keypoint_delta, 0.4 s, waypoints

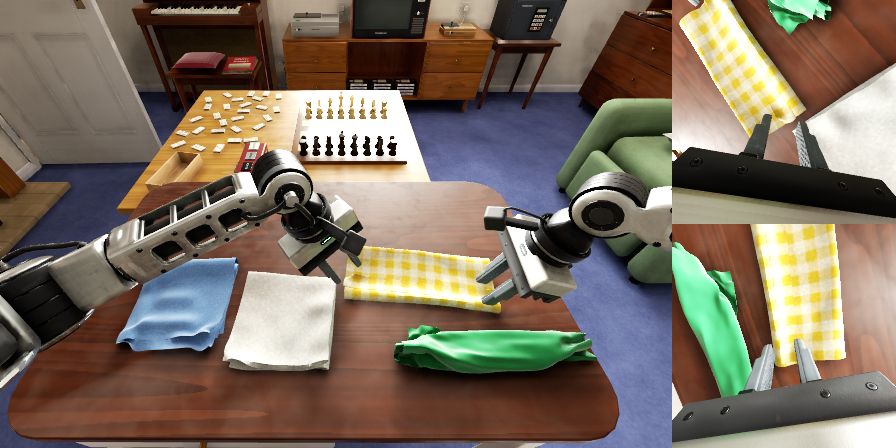R 248 429 274, -27 96 9, 5 -8 100, 28. L 14 419 307, 38 92 7, -77 36 -52, 34. Base. Head 0 46. Camera 1277, 0 72 70, 100 0 0

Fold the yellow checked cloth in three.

R498502505493497497496499497 L501508507520492479480507518 B500500500
